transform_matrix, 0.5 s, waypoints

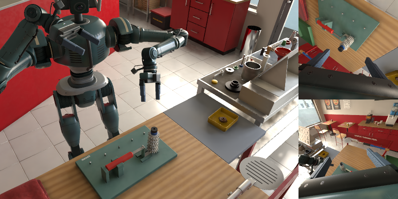R 438 -87 587, 69 62 -37, 70 -70 14, 110. L 425 192 258, 51 -21 -84, -30 87 -40, 110. Base. Camera 1228 -327 977, -67 43 -61, 50 86 5
right matrix: 0.169 0.699 0.695 0.438 0.357 -0.701 0.618 -0.087 0.919 0.144 -0.367 0.587; gripper: 0.110
left matrix: -0.808 -0.300 0.507 0.425 -0.453 0.867 -0.209 0.192 -0.377 -0.398 -0.836 0.258; gripper: 0.110
base: 0.000 0.000 0.000

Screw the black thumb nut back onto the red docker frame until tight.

done
